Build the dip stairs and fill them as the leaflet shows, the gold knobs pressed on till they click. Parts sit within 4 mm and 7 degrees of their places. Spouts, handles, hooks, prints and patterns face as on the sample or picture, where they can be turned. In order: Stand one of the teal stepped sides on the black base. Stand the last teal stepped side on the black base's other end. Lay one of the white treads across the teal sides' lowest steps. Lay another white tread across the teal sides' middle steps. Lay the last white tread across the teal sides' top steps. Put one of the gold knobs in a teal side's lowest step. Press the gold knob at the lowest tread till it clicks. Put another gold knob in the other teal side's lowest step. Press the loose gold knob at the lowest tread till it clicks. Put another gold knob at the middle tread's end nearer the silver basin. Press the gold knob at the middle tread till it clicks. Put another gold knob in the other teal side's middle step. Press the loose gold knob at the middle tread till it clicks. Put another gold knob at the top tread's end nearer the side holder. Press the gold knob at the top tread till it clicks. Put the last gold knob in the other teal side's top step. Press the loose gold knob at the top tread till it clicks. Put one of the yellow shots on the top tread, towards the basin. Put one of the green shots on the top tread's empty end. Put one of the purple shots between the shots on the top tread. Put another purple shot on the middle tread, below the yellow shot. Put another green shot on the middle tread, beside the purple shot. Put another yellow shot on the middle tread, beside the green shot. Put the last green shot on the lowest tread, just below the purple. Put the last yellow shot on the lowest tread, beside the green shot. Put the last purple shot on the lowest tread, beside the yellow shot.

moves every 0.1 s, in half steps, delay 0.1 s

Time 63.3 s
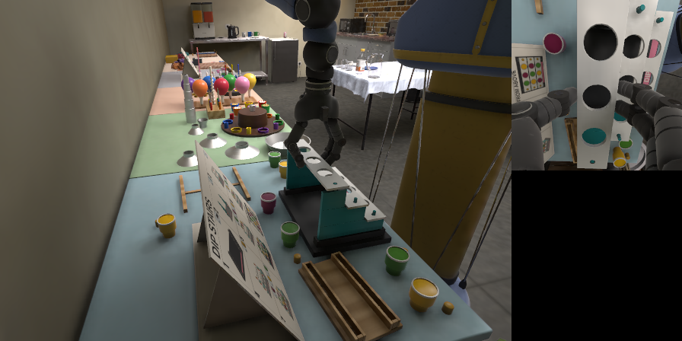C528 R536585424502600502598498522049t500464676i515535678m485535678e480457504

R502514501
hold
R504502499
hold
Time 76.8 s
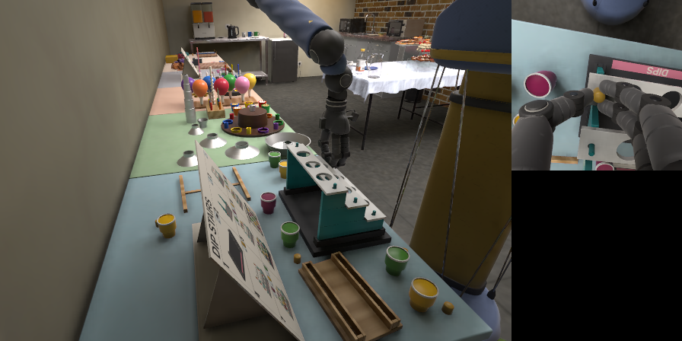C528 R558607462502600499532499405005t500485676i515512678m485512678e507479548

hold
R504498499t500505498i500496499m500496499
Rt500502500i500499500m500499500
Rt500499500i500501500m500501500
Rt500498500i500502500m500502500
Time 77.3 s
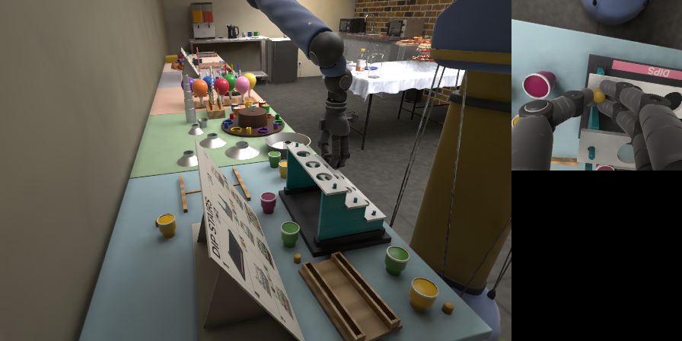C528 R558608462502600499532498405006t500485676i515513678m485513678e507479548

R502490501t500497500i500503500m500503500
R502482501t500496500i500504500m500505500
R502478499t500496500i500506500m500507500
R502478499t500504500i500495500m500495500
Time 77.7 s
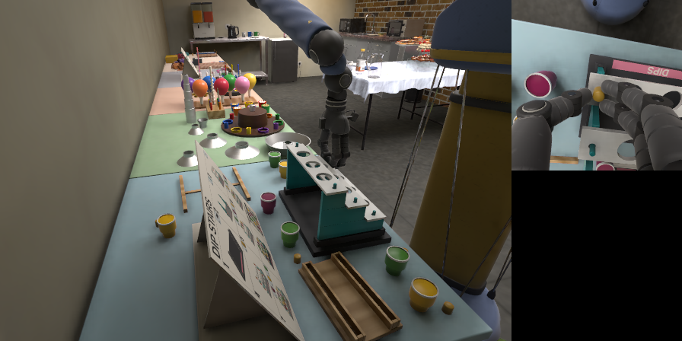C528 R558606462502600499532498405012t500481676i515516678m485516678e507478548

R502486501t500505500i500495500m500495500
R501492502
Rt500505500i500494500m500494500
Rt500505500i500495500m500495500
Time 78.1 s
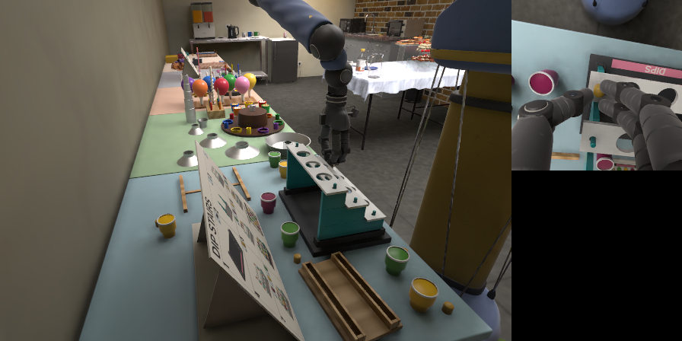C528 R558604462502600499531498405006t500484676i515513678m485513678e507477549

R504498501t500505500i500495500m500495500
R504500501t500505500m500496500
R502506501t500502499i500497499m500497499
R502514499t500505498i500495498m500495498
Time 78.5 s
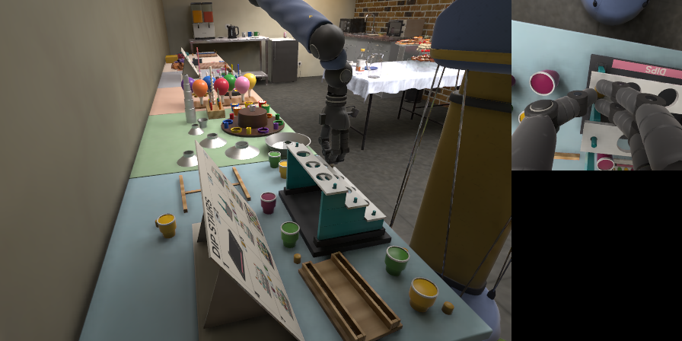C528 R558604462502600499532498405000t500490676i515508678m485508678e507477549

R502520499t500507497i500493497m500494497e501504504
R504522501t500504499i500496499m500496499
R502530501i500498500m500498500
R502534501i500498500
